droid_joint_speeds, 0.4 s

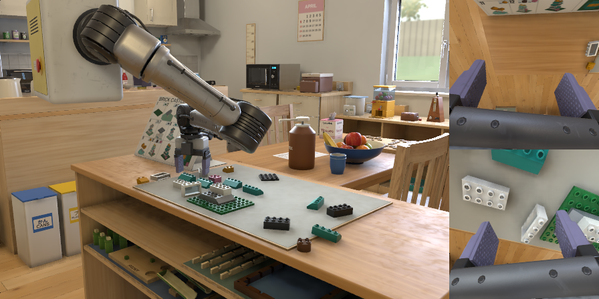R joints 52 22 -89 116 -127 93 52, 336 -20 83, 0 0 -100, 65 -76 0, 78. L joints -28 86 36 113 90 -98 21, 372 525 334, 0 0 -100, 0 -100 0, 94. Torso joints 579. Base. Camera -235 -1213 413, 49 85 -20, 87 -50 -1

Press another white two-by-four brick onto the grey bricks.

[-0.26, -0.33, 0.11, -0.26, -0.22, 0.14, 0.95, 0.17, 0.00, 0.00, 0.00, 0.00, 0.00, 0.00, 0.00, 0.00, 0.000, 0.000, 0.000, 0.000]
